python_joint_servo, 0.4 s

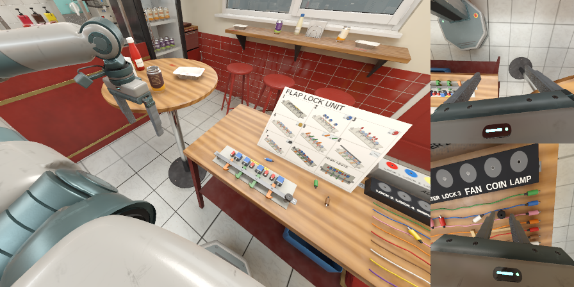R joints 78 81 -86 59 -87 82 8, 473 -808 41, 0 0 -100, -49 -87 -1, 41. L joints 12 101 4 134 110 -94 44, 348 448 231, 0 0 -100, 0 100 0, 128. Torso joints 709. Base. Camera 122 37 573, 59 32 -74, 48 -88 0
right.servo_j([1.357, 1.405, -1.496, 1.037, -1.526, 1.433, 0.134])
right.gripper.move(0.041)
left.servo_j([0.216, 1.763, 0.076, 2.341, 1.912, -1.646, 0.771])
left.gripper.move(0.128)
torso.move(0.709)
base.move(0.000, 0.000, 0.000)

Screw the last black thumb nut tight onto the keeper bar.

right.servo_j([1.357, 1.410, -1.495, 1.053, -1.529, 1.432, 0.146])
left.servo_j([0.215, 1.763, 0.077, 2.341, 1.912, -1.645, 0.771])
